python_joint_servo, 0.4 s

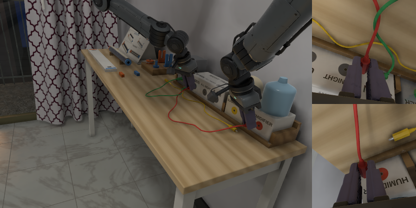R joints 26 46 -84 96 -10 -56 110, 372 -244 74, 40 -12 -91, 31 95 1, 14. L joints 6 24 -61 90 12 -60 66, 377 92 73, 42 0 -91, -19 98 -8, 14. Torso joints 652. Base. Camera -188 -661 415, 43 80 -43, 89 -44 7
right.servo_j([0.446, 0.809, -1.461, 1.668, -0.176, -0.981, 1.915])
right.gripper.move(0.014)
left.servo_j([0.104, 0.420, -1.071, 1.567, 0.201, -1.041, 1.148])
left.gripper.move(0.014)
torso.move(0.652)
base.move(0.000, 0.000, 0.000)

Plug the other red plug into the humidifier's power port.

right.servo_j([0.539, 0.796, -1.596, 1.591, -0.117, -0.805, 1.728])
right.gripper.move(0.000)
left.servo_j([0.151, 0.386, -1.059, 1.467, 0.051, -0.935, 1.096])
left.gripper.move(0.000)
